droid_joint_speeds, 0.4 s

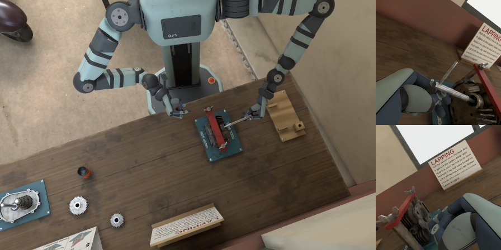R joints 50 45 57 131 -67 25 -70, 377 -14 101, 28 94 -17, 96 -29 -1, 0, tips 17 37 67, 15 40 104, 5 37 62, -8 34 55. L joints 125 78 12 125 -14 3 -9, 438 203 111, 18 -94 -29, -88 -28 38, 0, tips 12 -52 97, 18 -35 103, 3 -24 94, -9 -37 46. Torso joints 770. Base. Camera 834 -45 1335, -31 2 -95, 13 99 -2

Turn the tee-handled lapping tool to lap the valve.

[0.00, 0.00, 0.00, 0.00, 0.00, 0.01, 0.00, 1.00, 0.000, 0.000, 0.000, 0.000, 0.000, 0.000, 0.000, 0.000, 0.000, 0.000, 0.000, 0.000, 0.41, -0.64, 0.22, -0.18, 1.18, -0.77, 2.48, 1.00, 0.000, 0.000, 0.000, 0.000, 0.000, 0.000, 0.000, 0.000, 0.000, 0.000, 0.000, 0.000, 0.000, 0.000, 0.000, 0.000]
